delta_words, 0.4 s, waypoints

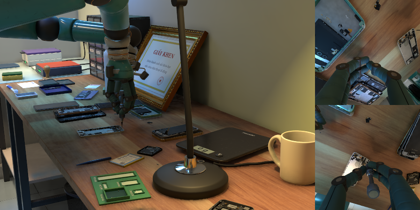R -114 320 1223, 1 100 0, 79 0 -61, 3, tips 0 -9 145, 12 9 146, -12 13 146. L -137 354 1380, -20 95 -23, -34 -29 -90, 0, tips 0 6 145, 12 -4 146, -12 -3 146. Base. Camera 391, -1 25 97, 100 2 0

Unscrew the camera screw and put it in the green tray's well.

R right 2 down 6 cw 22 close 3t500519490i500490496m500478490 L up 1 tipaway 0t500498499i500502499m500502500 B500500500
